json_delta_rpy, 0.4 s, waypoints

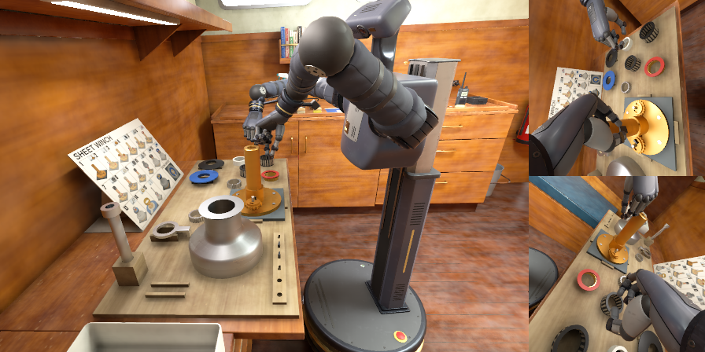R 431 -236 135, 0 0 -100, 27 96 0, 11, tips 18 28 107, 18 65 108, 6 43 74, -10 40 66, -21 39 60. L 402 33 198, 21 33 -92, -60 79 15, 3, tips 15 -32 125, 16 -57 126, 7 -44 69, -10 -41 62, -22 -40 55. Base. Camera 454 867 510, -4 -90 -43, -100 6 -4

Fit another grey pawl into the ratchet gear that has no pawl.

{"right": {"position": {"x": 0.2, "y": 0.4, "z": -0.4}, "thumb": {"thumb_x": 0.0, "thumb_y": -0.4, "thumb_z": 0.7}, "index": {"index_x": 0.0, "index_y": -0.1, "index_z": -0.1}, "middle": {"middle_x": 0.0, "middle_y": 0.0, "middle_z": 0.2}, "little": {"little_x": 0.4, "little_y": 0.5, "little_z": -0.3}}, "left": {"position": {"x": 47.7, "y": -34.6, "z": -74.8}, "rotation": {"roll": -4.0, "pitch": -8.8, "yaw": 24.3}, "grip": 0.00, "thumb": {"thumb_x": 2.2, "thumb_y": -5.9, "thumb_z": -2.0}, "index": {"index_x": 0.9, "index_y": 5.8, "index_z": -1.7}, "middle": {"middle_x": 0.0, "middle_y": 0.0, "middle_z": -0.1}, "ring": {"ring_x": 0.0, "ring_y": 0.0, "ring_z": -1.0}, "little": {"little_x": 0.3, "little_y": 0.0, "little_z": -0.2}}}
